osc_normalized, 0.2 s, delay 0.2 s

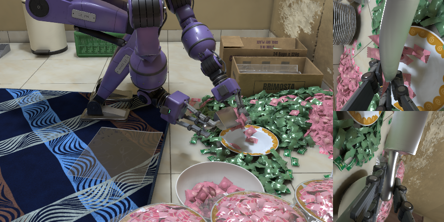R 418 -459 165, 82 -50 -28, 28 -9 96, 19. L 571 -325 111, 47 -58 -66, -78 9 -63, 5. Camera 276 -1444 745, 0 88 -47, 100 0 0

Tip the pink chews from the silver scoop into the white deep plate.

[-0.008, -0.006, 0.001, 0.000, 0.000, 0.000, 1.00, 0.026, 0.036, -0.010, 0.000, 0.000, 0.000, 0.88]
